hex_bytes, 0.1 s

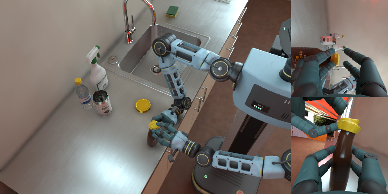R 0 1046 550, -62 -8 -78, -75 -22 62, 25, tips 19 -15 129, 19 26 132, -19 23 131, -19 -19 130. L 6 961 517, -83 3 55, -2 -100 2, 20, tips 19 18 131, 19 -18 131, -19 -19 131, -19 18 131. Camera 1138, -4 81 58, 100 4 0

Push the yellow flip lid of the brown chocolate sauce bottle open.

800800800800800800EA68008008008008008008008008008008008007F481D7FE800800800D1E80080080080080080080080880D800800800
